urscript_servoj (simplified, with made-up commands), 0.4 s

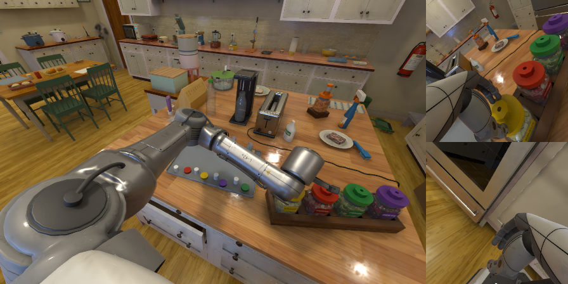R joints 0 16 -74 21 -130 43 2, -20 -318 472, 0 0 -100, -93 -37 0, 30, tips 15 28 134, 25 74 135, 6 74 135, -11 74 131. L joints 68 36 -80 120 34 -91 100, 588 14 1089, 0 0 -100, -100 -3 0, 50, tips 13 -18 134, 26 -84 135, 7 -84 136, -11 -43 71. Torso joints 894. Base. Head 35 40. Camera 123 49 1602, 63 44 -64, 57 -82 0
right: servoj([-0.0078, 0.2834, -1.2833, 0.3704, -2.2608, 0.7551, 0.0426])
right: rq_move(182)
right: set_thumb([0.015, 0.028, 0.134])
right: set_index([0.025, 0.074, 0.135])
right: set_middle([0.006, 0.074, 0.135])
right: set_ring([-0.011, 0.074, 0.131])
left: servoj([1.1891, 0.6331, -1.4041, 2.0978, 0.5945, -1.5946, 1.7534])
left: rq_move(132)
left: set_thumb([0.013, -0.018, 0.134])
left: set_index([0.026, -0.084, 0.135])
left: set_middle([0.007, -0.084, 0.136])
left: set_ring([-0.011, -0.043, 0.071])
set_torso([0.894])
set_base([0.000, 0.000, 0.0000])
set_head([0.6117, 0.6990])

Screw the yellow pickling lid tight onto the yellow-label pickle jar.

left: servoj([1.1864, 0.6313, -1.4075, 2.0985, 0.5896, -1.5955, 1.7544])
left: rq_move(163)
left: set_thumb([0.014, -0.024, 0.134])
left: set_index([0.026, -0.076, 0.135])
left: set_middle([0.006, -0.075, 0.136])
